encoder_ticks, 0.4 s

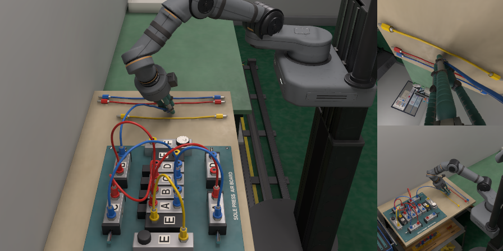R joints 10 -44 58 75 -42 92 -137, 516 87 30, -26 -47 -84, 40 74 -54, 17. Torso joints 863. Base. Camera 450 1322 853, 0 -81 -59, -100 -1 1
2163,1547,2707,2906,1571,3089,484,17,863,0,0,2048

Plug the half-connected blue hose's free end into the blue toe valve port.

2141,1567,2666,2903,1552,3145,452,0,863,0,0,2048
